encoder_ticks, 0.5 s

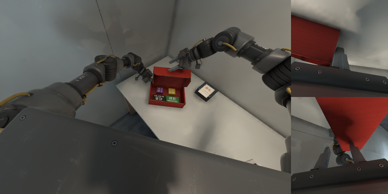R joints 85 23 -87 77 -51 18 48, 631 -28 271, 7 69 -72, -98 -10 -18, 52. L joints 69 9 -101 33 -44 37 41, 650 68 47, 0 -67 -74, 99 10 -9, 0. Torso joints 805. Base. Camera 115 14 705, 50 12 -86, 23 -97 0
3021,2311,1055,2920,1463,2251,2597,52,2835,2145,905,2422,1550,2466,2514,0,805,0,0,2048

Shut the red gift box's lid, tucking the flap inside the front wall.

3013,2323,1020,3134,1425,2048,2739,52,2836,2141,898,2410,1552,2475,2514,0,805,0,0,2048
